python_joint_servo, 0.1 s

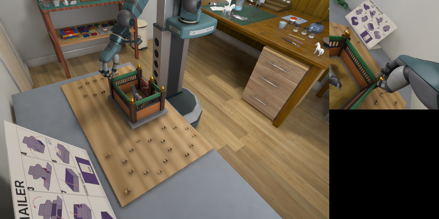R joints 70 41 87 9 1, 307 -638 154, 4 -8 -100, 32 -94 9, 7, tips 15 36 124, 24 59 125, 6 57 125. Torso joints 607. Base. Camera 1011 -861 653, -56 43 -70, 56 83 6
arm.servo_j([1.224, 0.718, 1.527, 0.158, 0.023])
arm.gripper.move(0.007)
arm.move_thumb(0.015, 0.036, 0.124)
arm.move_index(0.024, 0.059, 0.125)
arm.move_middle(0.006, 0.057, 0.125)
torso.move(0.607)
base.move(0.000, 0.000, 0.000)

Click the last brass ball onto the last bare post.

arm.servo_j([1.225, 0.715, 1.522, 0.166, 0.023])
arm.gripper.move(0.000)
arm.move_thumb(0.016, 0.049, 0.120)
arm.move_index(0.022, 0.051, 0.122)
arm.move_middle(0.006, 0.050, 0.122)
